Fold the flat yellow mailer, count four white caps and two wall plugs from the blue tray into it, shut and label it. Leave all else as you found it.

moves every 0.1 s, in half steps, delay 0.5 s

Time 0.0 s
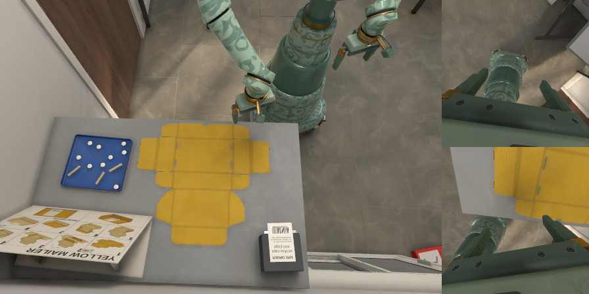C568 R524729371500600500405500468110e490624411 L612715415501600499405500468110e650666477

hold
R517480504 L506490492498510501500
R545452509500500500484 L516476479494524502500
R563432512 L522466471493534504500
R570426514500498500469 L525464468493538504496
R570426514 L524466467493538504500
R568428516500498500484 L523466468493538504500
R568428516 L523464468493538504500
R568426516501500502484 L523464468493538504496
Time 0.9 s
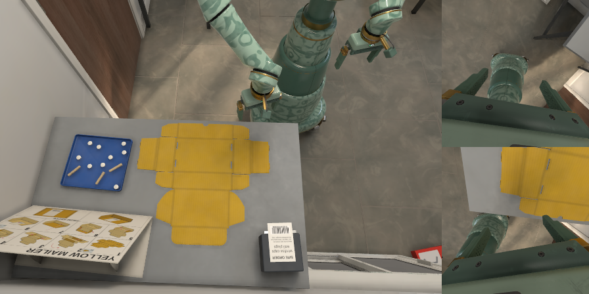C568 R530722373500600500405500468096e489622410 L614712412499600497402499479110e652665475

R570426514 L523464468493536504500
R570428514502498499484 L523464468491536505500
R567428514 L524464469493538504500
R568428516500498500485 L524466469493538504496
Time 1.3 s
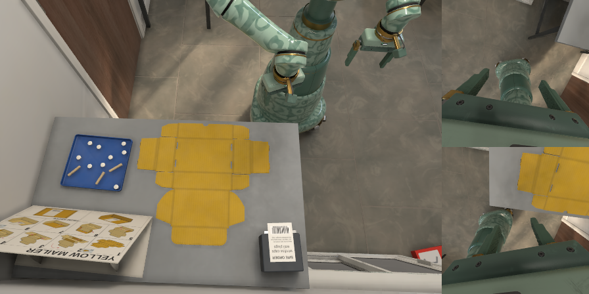C568 R544707376500600499406500467063e489618408 L619705405495600492400496508106e659664471

R570428514 L523464468493536504500
R567428514501500502484 L523464468494536505500
R549446511 L523464468494538505500
R524474506 L522464471493538504496
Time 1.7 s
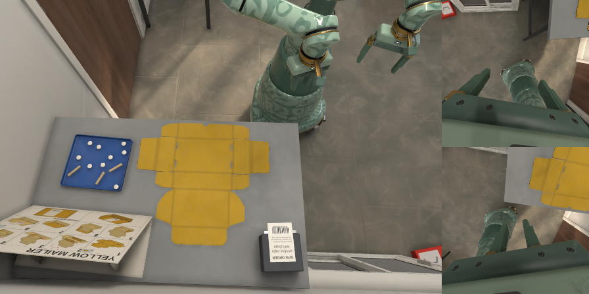C568 R559691378500600500406500467031e493615403 L623697398490599489407494535102e665661465

L522464471491536505500
L521464469491536505500
L521464469493538504500
L522464471493538504496
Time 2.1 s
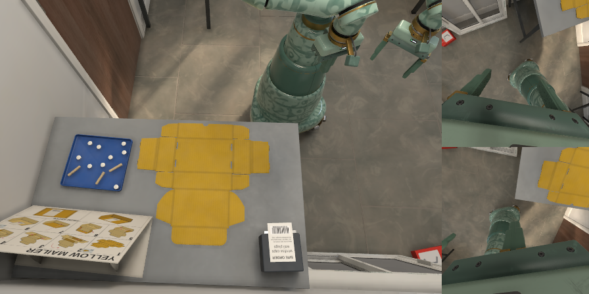C568 R573676381500600500406500466000e502611396 L628690392483598488420494560098e671656460

L522464471493538504500
L522464471493536504500
L516472479493526504500
L508488491496512501500
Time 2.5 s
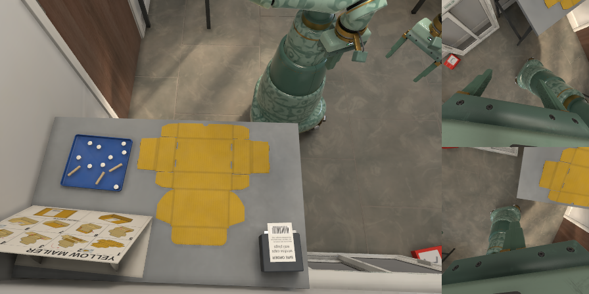C568 R574675382500600500406500466000e504610394 L633682385477597487440496580094e676652455

hold
L500498500500500500497
L498498501500500500497
hold
